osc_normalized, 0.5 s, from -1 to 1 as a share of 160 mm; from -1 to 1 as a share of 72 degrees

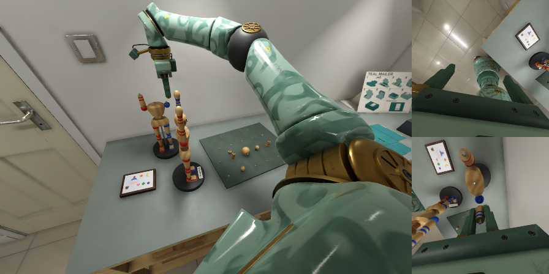R 609 -331 310, 0 1 -100, 87 -49 0, 19. L 418 200 380, 0 0 -100, 0 -100 0, 110. Base. Head -46 42. Camera 136 -59 550, 52 -53 -67, -72 -70 0

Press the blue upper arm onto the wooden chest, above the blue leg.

[0.018, 0.023, -0.018, 0.000, 0.000, 0.000, 1.00, 0.000, 0.000, 0.000, 0.000, 0.000, 0.000, -1.00, 0.000, 0.000, 0.000, 0.000, 0.000]
